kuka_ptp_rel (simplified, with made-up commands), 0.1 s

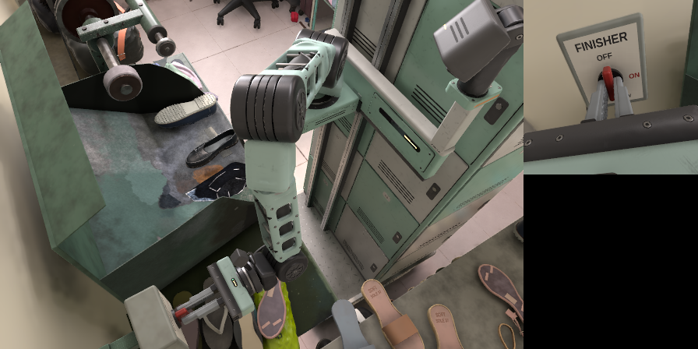R joints -39 58 14 110 44 -89 -18, 732 237 364, 100 3 -1, 3 -100 0, 11. Torso joints 747. Camera 675 444 1107, -25 -47 -84, -88 47 0

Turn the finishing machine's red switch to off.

GRIP(39.8)
